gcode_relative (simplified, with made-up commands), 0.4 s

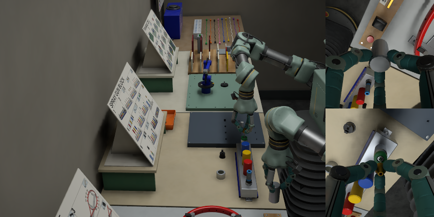R 400 -32 118, 1 0 -100, -100 9 -1, 12, tips 0 -13 146, 13 7 147, -13 7 146. L 380 422 172, 0 0 -100, 57 82 0, 26, tips 0 21 146, 18 -10 146, -18 -10 146. Base. Camera 693 1539 1037, 2 -89 -46, -100 0 -5

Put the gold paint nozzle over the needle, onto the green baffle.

T1 G91 G1 X0.9 Y0.2 Z-5.1 A0.0 B0.0 C0.0 S0.0
T2 G91 G1 X0.0 Y0.0 Z0.0 A0.0 B0.0 C0.0 S10.9
